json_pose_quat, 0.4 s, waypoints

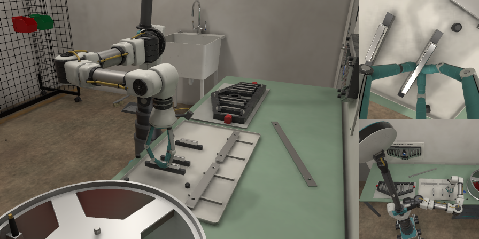R 199 -678 50, 0 0 -100, -31 -95 0, 6, tips 0 -12 198, 4 7 197, -4 7 197. Base. Camera 349 -1563 611, -10 91 -41, 99 11 0
{"arm": {"position": [0.199, -0.678, 0.050], "rotation": [0.001, 0.988, -0.157, 0.000], "gripper": 0.006, "thumb": [0.000, -0.012, 0.198], "index": [0.004, 0.007, 0.197], "middle": [-0.004, 0.007, 0.197]}, "base": [0.000, 0.000, 0.000]}

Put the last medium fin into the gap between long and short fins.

{"arm": {"position": [0.236, -0.591, 0.107], "rotation": [0.001, 0.988, -0.157, -0.001], "gripper": 0.026, "thumb": [0.000, 0.012, 0.189], "index": [-0.019, -0.011, 0.184], "middle": [0.020, -0.012, 0.184]}}
